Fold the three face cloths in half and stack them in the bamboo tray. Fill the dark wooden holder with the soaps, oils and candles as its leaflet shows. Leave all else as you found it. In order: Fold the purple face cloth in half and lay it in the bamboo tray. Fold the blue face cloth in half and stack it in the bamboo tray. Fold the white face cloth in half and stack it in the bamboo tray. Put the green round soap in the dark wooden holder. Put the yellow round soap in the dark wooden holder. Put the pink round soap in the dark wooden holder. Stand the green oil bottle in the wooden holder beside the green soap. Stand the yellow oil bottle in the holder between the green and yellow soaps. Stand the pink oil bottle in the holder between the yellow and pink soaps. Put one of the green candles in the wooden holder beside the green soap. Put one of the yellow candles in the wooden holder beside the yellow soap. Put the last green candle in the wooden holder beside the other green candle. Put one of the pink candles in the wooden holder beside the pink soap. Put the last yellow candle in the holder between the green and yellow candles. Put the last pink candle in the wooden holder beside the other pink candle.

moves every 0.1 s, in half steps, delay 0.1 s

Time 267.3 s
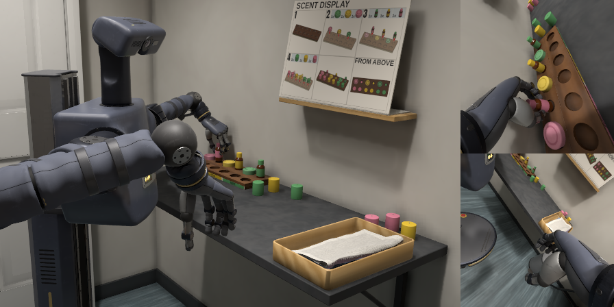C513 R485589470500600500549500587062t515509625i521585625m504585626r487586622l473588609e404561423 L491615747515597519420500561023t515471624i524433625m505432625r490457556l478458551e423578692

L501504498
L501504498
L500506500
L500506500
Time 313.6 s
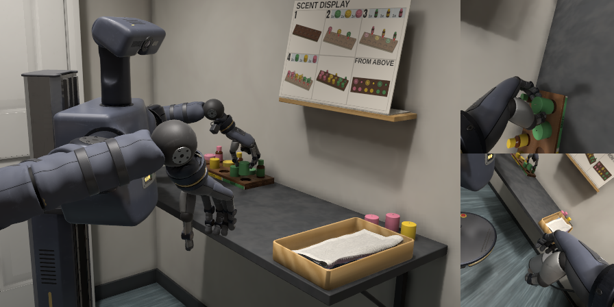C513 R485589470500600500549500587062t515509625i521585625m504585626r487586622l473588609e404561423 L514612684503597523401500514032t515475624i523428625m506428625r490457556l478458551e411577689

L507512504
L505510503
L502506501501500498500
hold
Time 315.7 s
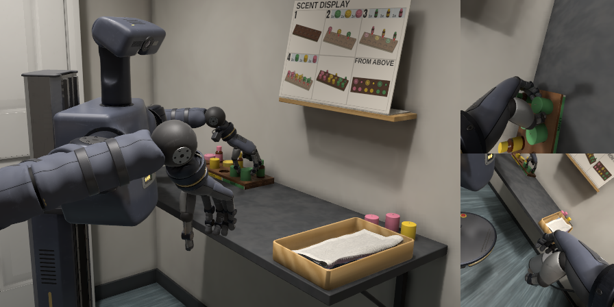C513 R485589470500600500549500587062t515509625i521585625m504585626r487586622l473588609e404561423 L516619685504597524401500514032t515475624i523428625m506428625r490457556l478458551e412577689

L500504500
hold
L500502500
hold
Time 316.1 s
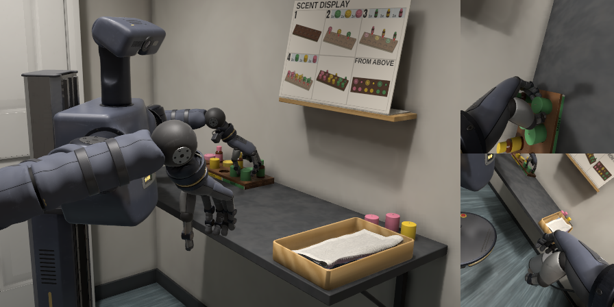C513 R485589470500600500549500587062t515509625i521585625m504585626r487586622l473588609e404561423 L516619685504597524401500514032t515475624i523428625m506428625r490457556l478458551e412577689

hold
Lt501491498i500505499m500504499
Lt500497500i500502500m500501500
Lt500501500i500499500m500499500
Lt500502500i500498500m500498500
Lt500502500i500497500m500497500
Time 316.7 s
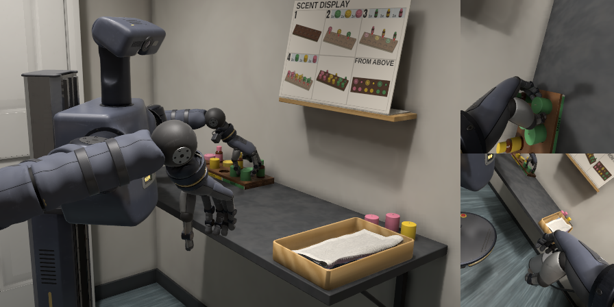C513 R485589470500600500549500587062t515509625i521585625m504585626r487586622l473588609e404561423 L516619685504597524401500514037t515477624i524426625m507426625r490457556l478458551e412577689

hold
Li499500500m500499500
Lt500503500i500501500m500501500r500502503l500501503
Lt500505500i500499500m500499500r500501503
Lr500502506l501502506
Lr500500504l501501503
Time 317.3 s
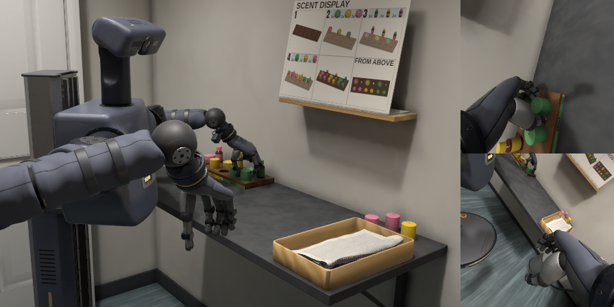C513 R485589470500600500549500587062t515509625i521585625m504585626r487586622l473588609e404561423 L516620685504597524401500514042t515482624i524425625m507424625r490458559l478460554e412577689

Lr500501503l500500502
Lt500502500i500498500m500498500r500500502l500500502
Lr500500502
Lr500500502
Lr500500502l500500502
hold
Lr500501501
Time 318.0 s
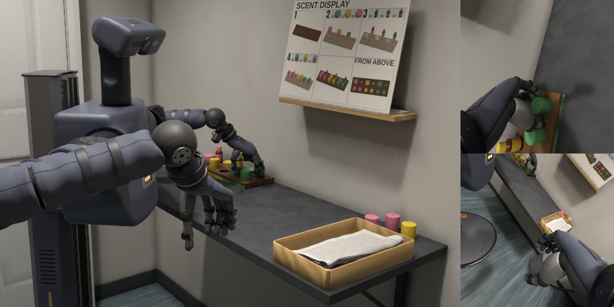C513 R485589470500600500549500587062t515509625i521585625m504585626r487586622l473588609e404561423 L516619685504597524401500514047t514484624i524423625m507422625r490459565l478461559e412577689

L500498500i500499500r500501501l501500501
L498494499
L498490499t501501500m500499500
L498486499
L498482499
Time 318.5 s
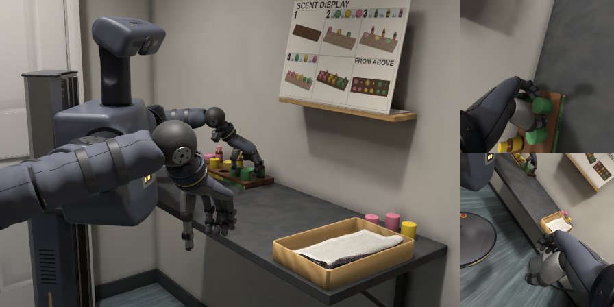C513 R485589470500600500549500587062t515509625i521585625m504585626r487586622l473588609e404561423 L516618685504597524401500514048t515484624i524422625m507422625r490460566l479461560e411577689

L498480499t500501500
L498480499i500499500m500499500
L498480499
L497480498t500501500
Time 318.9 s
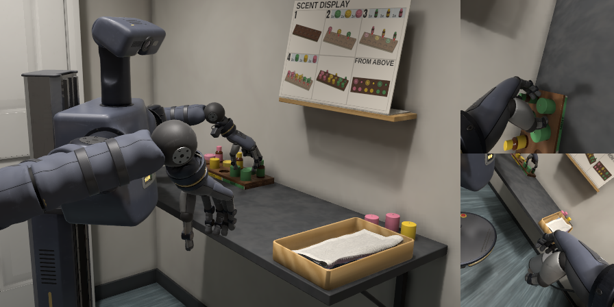C513 R485589470500600500549500587062t515509625i521585625m504585626r487586622l473588609e404561423 L515614685504597524401500514049t515485624i524421625m507421625r490460566l479461560e412576689

L497480498i500499500
L495482497t500501500i500499500m500499500e503506499
L498484496t500501500
L497488498
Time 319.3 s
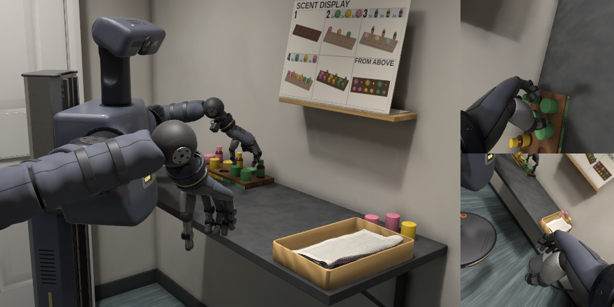C513 R485589470500600500549500587062t515509625i521585625m504585626r487586622l473588609e404561423 L514610684504597524401500514051t515486624i524420625m507420625r490460566l479461560e412577689

L498494499
hold
hold
L508498488500502500500
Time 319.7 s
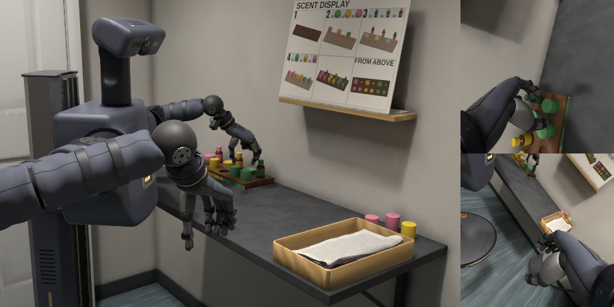C513 R485589470500600500549500587062t515509625i521585625m504585626r487586622l473588609e404561423 L514608684504597524401500514052t515486624i524420625m507420625r490460566l479461560e412577689

L516498477500504500500t500501500i500499500
L523498470500504500500
L525498466500506500500
L529498461500508500500
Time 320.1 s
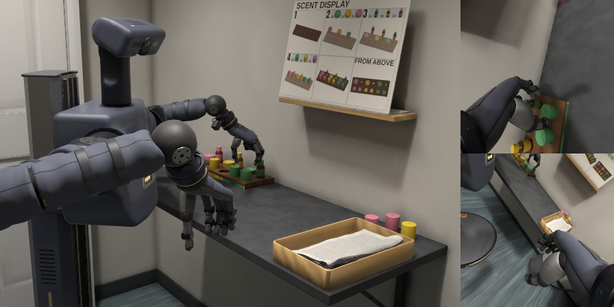C513 R485589470500600500549500587062t515509625i521585625m504585626r487586622l473588609e404561423 L518608679504597524401500517053t515487624i524420625m507420625r490460566l479461560e417575691

L531498458500508500500m500499500
L534498453500508500500
L536498450500508500500
L538496448500508500500
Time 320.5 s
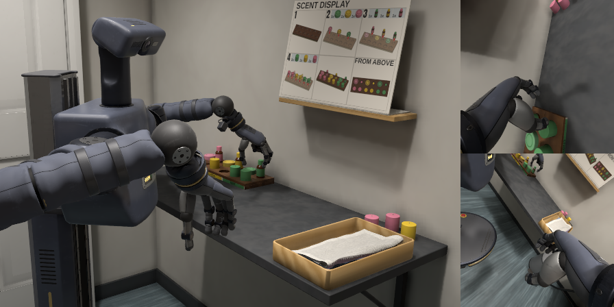C513 R485589470500600500549500587062t515509625i521585625m504585626r487586622l473588609e404561423 L525607669506597524403500523053t515487624i524419625m507419625r490460566l479461560e427572694

L539496446500510500500t500501500i500499500
L541496443500510500500
L541498443500510500500
L543498444498510499500
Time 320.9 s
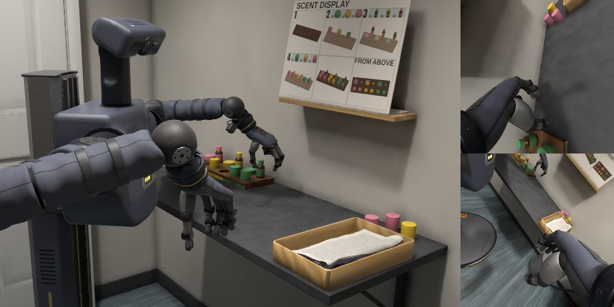C513 R485589470500600500549500587062t515509625i521585625m504585626r487586622l473588609e404561423 L533607657507597523405500530054t515488624i524419625m507419625r490460566l479461560e441568696

L544498443498510499500i500499500m500499500
L544498443500510500500
L543496444500512500500
L543496447500512500500
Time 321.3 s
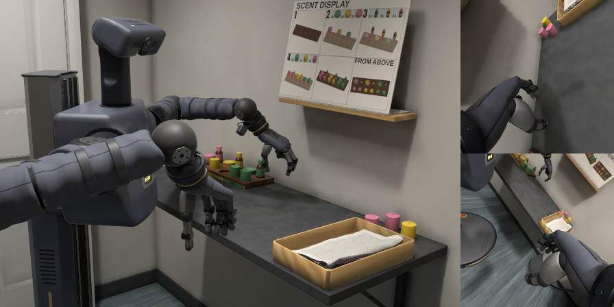C513 R485589470500600500549500587062t515509625i521585625m504585626r487586622l473588609e404561423 L543606644508597523407499537055t515488624i524418625m507418625r490460566l479461560e457564694

L542498449501510498500
L542500449499510497500e561480481
L542500449498510499500
L545500448500512500500
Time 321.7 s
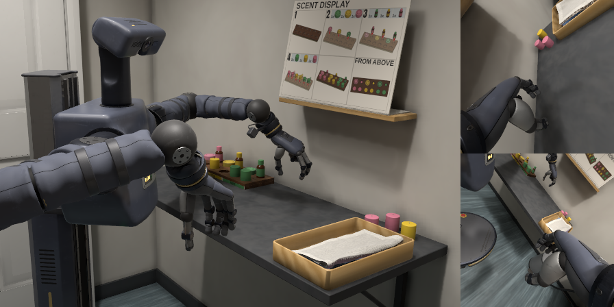C513 R485589470500600500549500587062t515509625i521585625m504585626r487586622l473588609e404560423 L552606633511597522411500545055t515488624i524418625m507418625r490460566l479461560e471561691

L546502447500512500500
L548500443498512499500
L548500443498512499500
L548502443501514498500e558482464
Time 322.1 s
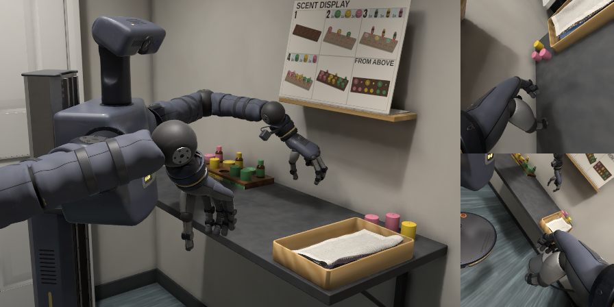C513 R485589470500600500549500587062t515509625i521585625m504585626r487586622l473588609e404560423 L562606620512597520415500553055t515488624i524418625m507418625r490460566l479461560e485558684

L547502445501514498500e559486460
L547500445500512500500e553492461
L546502447498512499500e549492460
L544502450498510499500e547498459
